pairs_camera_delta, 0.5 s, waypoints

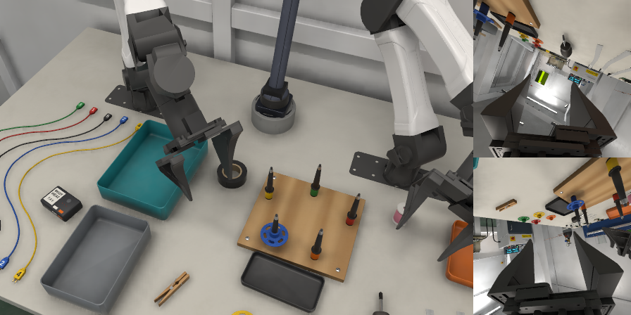R -48 45 771, 44 89 7, 83 -44 35, 75. L 295 131 731, -64 76 -12, 76 61 -22, 75. Camera 746, 0 -66 -75

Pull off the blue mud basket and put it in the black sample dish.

R: position x=+97 y=+31 z=+6 rotation rx=+4.5 ry=-17.4 rz=-15.8
